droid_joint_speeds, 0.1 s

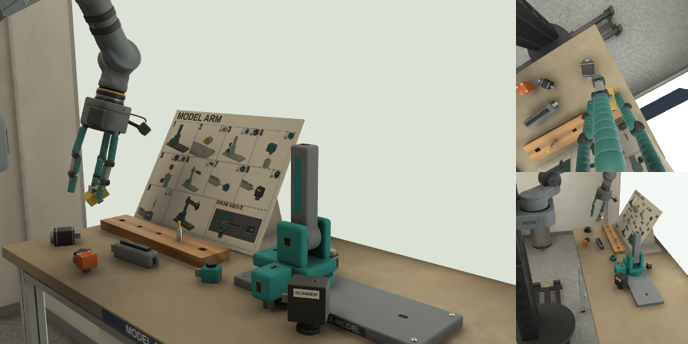R joints -54 36 50 100 0 52 160, 442 274 110, -27 8 -96, -21 97 14, 56. Torso joints 860. Base. Camera -134 -849 373, 69 70 -19, 71 -70 -1

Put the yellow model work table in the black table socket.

[0.00, -0.02, 0.02, -0.03, -0.01, 0.01, 0.03, 0.58, 0.000, 0.000, -0.167, 0.00]
